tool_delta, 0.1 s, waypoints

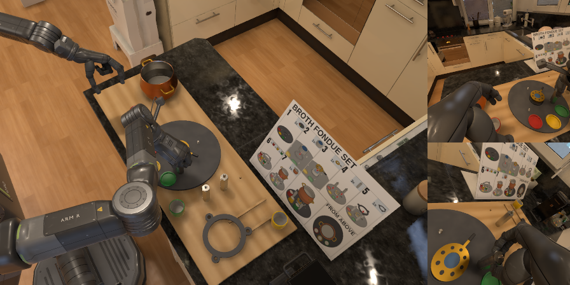R -110 975 553, 0 100 0, 93 0 -37, 16, tips 13 31 124, 24 62 125, 6 61 124, -10 43 56, -22 42 51. L -332 829 750, 29 85 -44, -84 0 -55, 66, tips 15 -7 125, 24 -87 126, 6 -87 125, -10 -40 66, -22 -39 59. Base. Camera 1074, 0 84 54, 100 0 0

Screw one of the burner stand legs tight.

R501500500499500591486t510519494i497491497m500491496r500500500l500500500 L501500500500500500501t500500500i500500500m500500500r500500500l501500499 B500500500
